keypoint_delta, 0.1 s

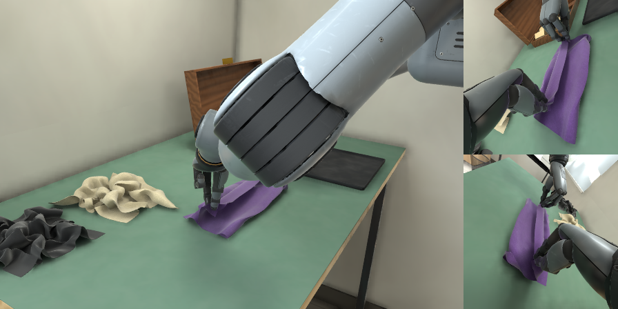R 100 392 979, 0 100 -2, -74 -1 -67, 0, tips 16 39 123, 23 47 124, 6 48 124, -14 43 56. L -24 393 780, -1 100 5, 22 5 -97, 0, tips 16 -38 125, 24 -51 125, 6 -50 126, -14 -43 56. Base. Camera 1224, 1 34 94, 100 -4 0

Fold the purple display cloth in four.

R500500500504500503497500497t504526488i499487494m500488493r500500500 L500500500501500495499500504t505465484i498517493m500516490r500501501 B500500500
